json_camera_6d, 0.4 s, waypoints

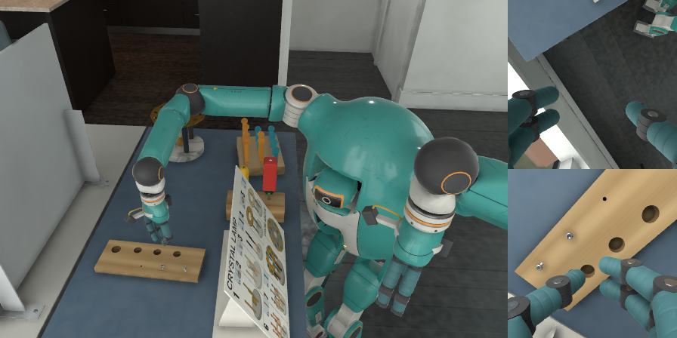R -259 193 1114, 0 79 61, -66 -46 59, 12, tips 0 -15 145, 12 14 146, -12 14 147. L 230 185 628, -2 80 60, 58 -48 66, 60, tips 0 39 145, 12 -38 146, -12 -38 146. Base. Camera 933, 2 -80 -60
{"right": {"position": [-0.259, 0.193, 1.114], "rotation": [-0.749, 0.402, -0.527, -0.662, -0.459, 0.592], "gripper": 0.012, "thumb": [0.000, -0.015, 0.145], "index": [0.012, 0.014, 0.146], "middle": [-0.012, 0.014, 0.147]}, "left": {"position": [0.230, 0.185, 0.628], "rotation": [-0.817, -0.356, 0.455, 0.577, -0.478, 0.662], "gripper": 0.060, "thumb": [0.000, 0.039, 0.145], "index": [0.012, -0.038, 0.146], "middle": [-0.012, -0.038, 0.146]}, "base": [0.000, 0.000, 0.000]}

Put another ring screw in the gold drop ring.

{"right": {"position": [-0.260, 0.243, 1.113], "rotation": [-0.740, 0.399, -0.542, -0.672, -0.457, 0.582], "gripper": 0.012, "thumb": [0.000, -0.015, 0.145], "index": [0.012, 0.014, 0.146], "middle": [-0.012, 0.014, 0.147]}, "left": {"position": [0.231, 0.184, 0.628], "rotation": [-0.817, -0.357, 0.453, 0.577, -0.479, 0.662], "gripper": 0.060, "thumb": [0.000, 0.039, 0.145], "index": [0.012, -0.038, 0.146], "middle": [-0.012, -0.038, 0.146]}, "base": [0.000, 0.000, 0.000]}
